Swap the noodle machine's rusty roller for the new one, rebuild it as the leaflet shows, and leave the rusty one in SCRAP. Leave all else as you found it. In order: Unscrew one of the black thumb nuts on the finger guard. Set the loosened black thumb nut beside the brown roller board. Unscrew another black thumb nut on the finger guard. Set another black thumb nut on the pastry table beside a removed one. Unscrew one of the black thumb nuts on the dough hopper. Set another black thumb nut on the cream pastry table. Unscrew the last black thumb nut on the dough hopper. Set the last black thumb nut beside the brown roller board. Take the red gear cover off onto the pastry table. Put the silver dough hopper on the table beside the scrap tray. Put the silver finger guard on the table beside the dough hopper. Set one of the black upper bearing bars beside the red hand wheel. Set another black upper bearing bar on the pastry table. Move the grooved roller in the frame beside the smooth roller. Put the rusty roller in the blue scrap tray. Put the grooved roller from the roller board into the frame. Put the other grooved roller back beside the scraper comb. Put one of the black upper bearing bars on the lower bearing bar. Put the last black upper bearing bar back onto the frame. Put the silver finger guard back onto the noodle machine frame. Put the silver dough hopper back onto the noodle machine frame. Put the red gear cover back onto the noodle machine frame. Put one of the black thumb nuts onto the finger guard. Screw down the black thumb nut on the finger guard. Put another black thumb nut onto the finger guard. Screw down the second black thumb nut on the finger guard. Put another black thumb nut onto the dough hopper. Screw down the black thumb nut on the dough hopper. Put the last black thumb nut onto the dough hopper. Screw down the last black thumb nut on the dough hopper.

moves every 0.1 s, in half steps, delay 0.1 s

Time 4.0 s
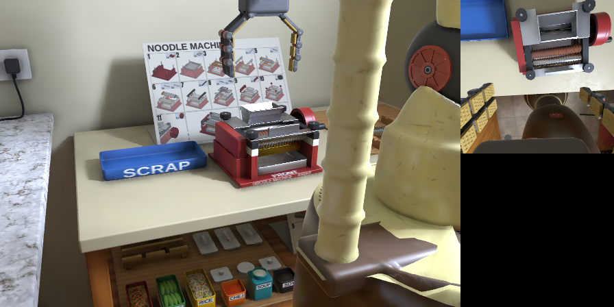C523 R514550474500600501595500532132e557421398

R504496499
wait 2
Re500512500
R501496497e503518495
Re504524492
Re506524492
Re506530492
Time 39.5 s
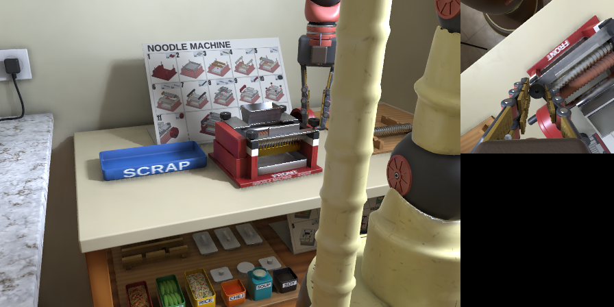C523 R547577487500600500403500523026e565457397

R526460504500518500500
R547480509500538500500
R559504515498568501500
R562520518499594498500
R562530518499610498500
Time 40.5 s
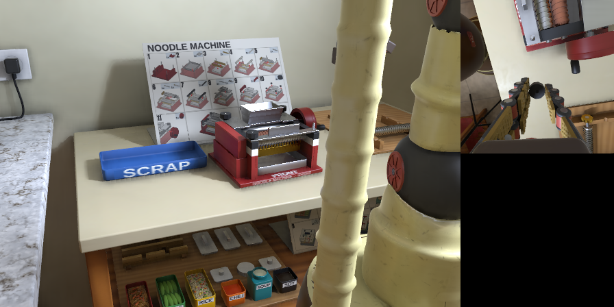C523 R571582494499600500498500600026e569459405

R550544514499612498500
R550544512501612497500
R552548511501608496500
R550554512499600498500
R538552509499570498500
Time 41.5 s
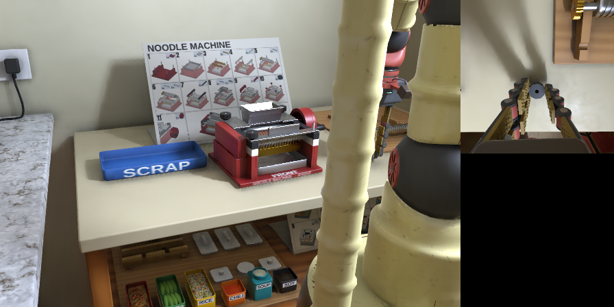C523 R589602498500600500593500536026e575465420

hold
hold
hold
R499496496
hold
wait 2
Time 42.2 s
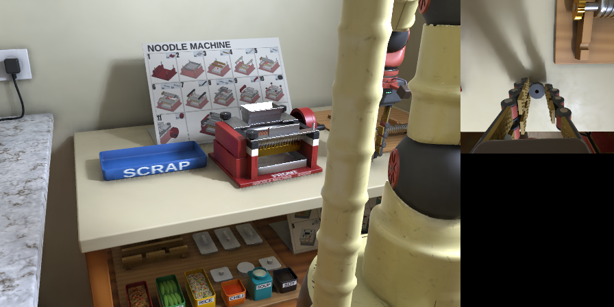C523 R588602498500600500593500536026e575465420

R499498498
R499504498
R499508498
R499510498
R499508498
R499508498
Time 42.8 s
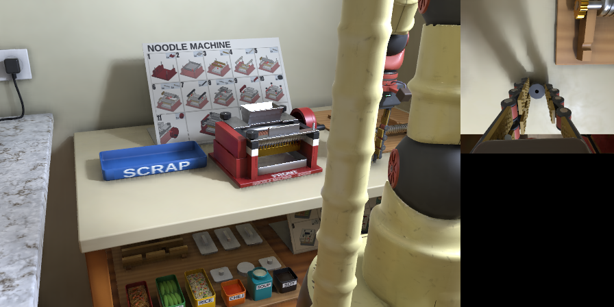C523 R588604498500600500593500536026e575466421

R499508498
R499508498
R499506498
R499496498
hold
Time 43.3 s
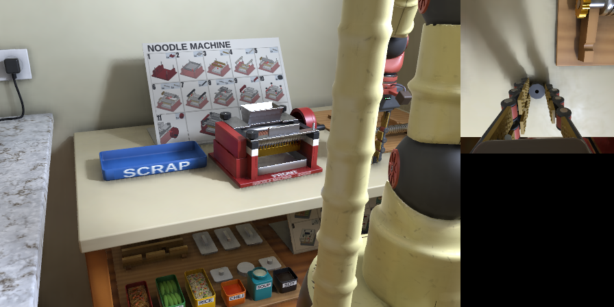C523 R588605498500600500593500536026e575466422

hold
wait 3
R499498496500500500514
R499498498500500500509
hold
hold
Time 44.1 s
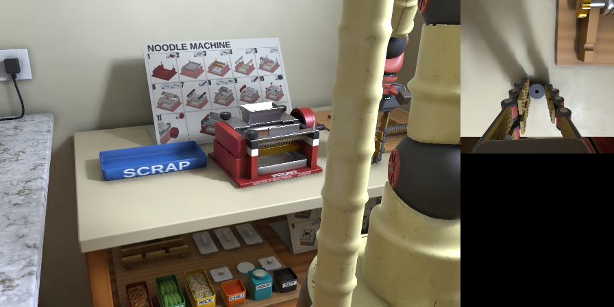C523 R588605498500600500593500536026e575466422

hold
hold
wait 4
R499478496
R499456496502502499500
R492428496502510499500
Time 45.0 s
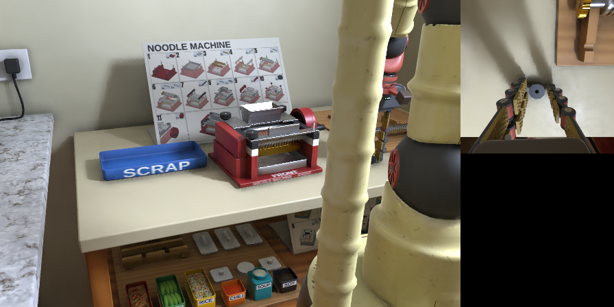C523 R588605498500600499593500536035e575466421

R482412491500524500500
R460402485500552500500
R441406478500578500500
R420418470500596500500
R410432467498604501500
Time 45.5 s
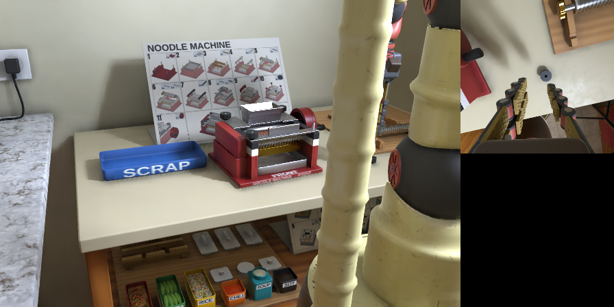C523 R581584496500600501600500505035e571459407

R401448464498608501500
R401462464498606501500
R398472462498606501500
R398476460498606501500
R395484459498606501500
